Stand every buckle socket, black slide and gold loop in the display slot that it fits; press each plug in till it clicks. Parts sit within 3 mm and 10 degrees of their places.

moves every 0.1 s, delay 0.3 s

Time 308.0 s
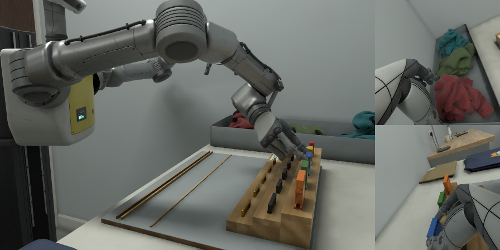C512 R571560429573559467455505411023t514521634i516571635m507548568r489547560e497490415 L535515578500600500400500502104t509510633i525388635m506387635r489387631e464513637

Rt504541486i507461481
Rt504541486
Rt504541486
Rt504541485
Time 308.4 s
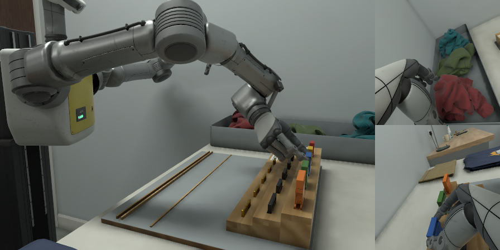C512 R571561429573560467455506411023t514521634i519571635m507548568r489547560e497491415 L535515578500600500400500502104t509510633i525388635m506387635r489387631e464513637

Rt503532491i504469488
R498501499t501511498i501489497
R497499500t500499500i500501500
R497498500
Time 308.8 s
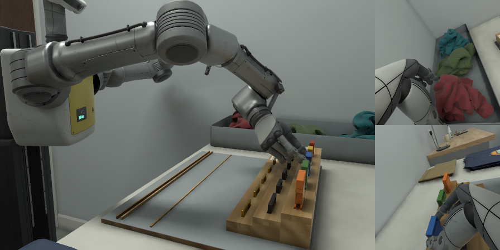C512 R571562429573560467455505411023t514521634i518571635m507548568r489547560e498491415 L535515578500600500400500502104t509510633i525388635m506387635r489387631e464513637

Ri500501500
Rt500500499
R497497500t500498500i500502500
R492494502t499496500i499508500m500499504r500499503
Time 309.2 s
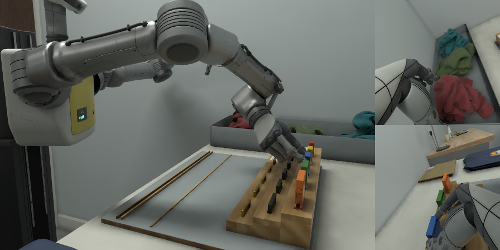C512 R571562429573560467455505411026t513518634i518573635m507548568r489547560e497491415 L536515578500600500400500502104t509510633i525388635m506387635r489387631e464513637

R487488504t499494500i499513500m500499506r500497506
R484479503t499494500i499513500m500500506r500497507
R480471501500498502500i499509500m500500507r500498507
R472471499500489509500t500499500m499500506
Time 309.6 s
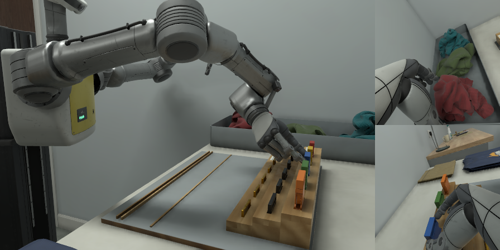C512 R569560430573560467456505411031t513516634i517578636m507548570r489546562e497490414 L536515578500600500400500502104t509510633i525388635m506387635r489387631e464513637

R463476497500478516500m499499505r500500503e472466467
R457482497499472521500e467467463
R455486498497470523500r500500501
R454490499495470523500
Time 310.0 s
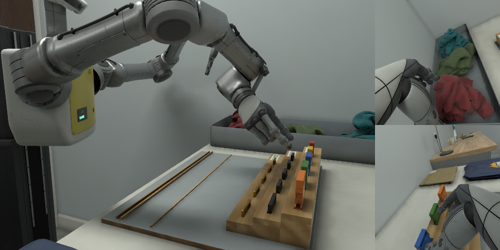C512 R559549431571566475465502406041t512511634i516589636m507547578r489543570e492480409 L536515578500600500400500502104t509510633i525388635m506387635r489387631e464513637

R453494500492470522500
R453496501489470522500
R455498502486469521500
R459499503483468520500
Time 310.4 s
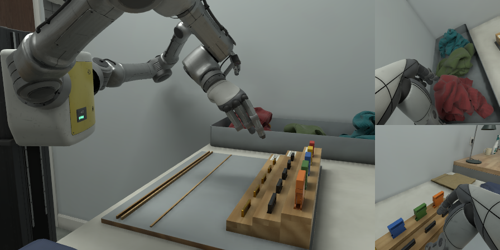C512 R539545431553585498509491401041t512512634i516590636m506547580r489544571e478468393 L535515578500600500400500502104t509510633i525388635m506387635r489387631e464513637

R464500503481469518500e485486497
R475500503482475513500
R486500502486481508500
R494500501492489504500
